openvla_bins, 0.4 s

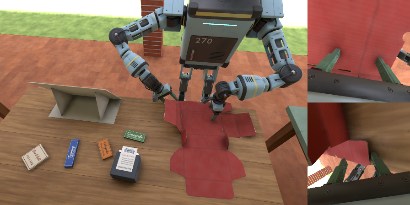R 113 -10 1057, 64 55 54, -77 39 51, 60. L 362 62 1030, 0 62 79, 8 -79 61, 90. Base. Camera 867, 0 -62 -79

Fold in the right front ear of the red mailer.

140 123 120 129 133 125 139 128 128 128 128 128 128 208 128 128 128
